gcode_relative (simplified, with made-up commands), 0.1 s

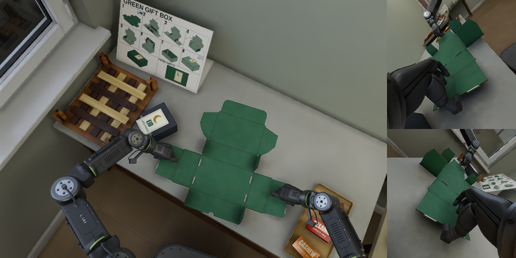R 480 -232 23, 2 15 -99, 12 98 15, 31, tips 13 8 92, 13 67 92, 5 37 63, -8 34 56, -18 33 50. L 492 240 23, 2 -15 -99, -8 98 -15, 31, tips 13 -9 92, 13 -68 91, 5 -37 62, -8 -34 56, -18 -33 50. Base. Camera 154 18 1316, 36 12 -93, 31 -95 0

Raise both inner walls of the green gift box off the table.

T1 G91 G1 X0.4 Y5.7 Z8.9 A0.9 B-0.3 C0.0 S16.0
T1 M100 (thumb) -0.4 2.0 -0.8
T2 G91 G1 X0.4 Y-5.7 Z9.1 A-0.8 B-0.5 C0.0 S16.3
T2 M100 (thumb) -0.1 -1.3 -0.6
